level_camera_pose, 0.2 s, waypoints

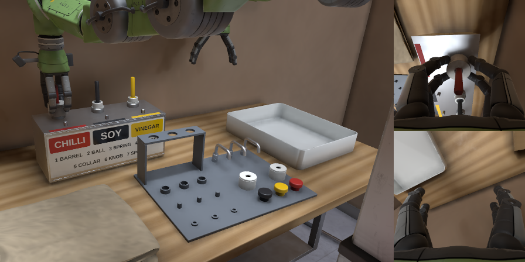R 74 244 1232, 0 100 0, -98 0 -21, 126, tips 18 -74 147, 18 74 147, -18 74 147, -18 -74 147. L -353 321 882, 0 100 0, -53 0 85, 32, tips 20 23 146, 18 -25 146, -18 -24 146, -18 24 146. Base. Camera 501, 3 39 92, 100 -6 0
R518561558500600500402500479126t500500500i500500500m500500500r500500500 L412580471500600500447500585032t500500500i500500500m500500500r500500500 B500500500

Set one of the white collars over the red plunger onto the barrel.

L412581471500600500447500585042t500505500i500494501m500494501r500505500
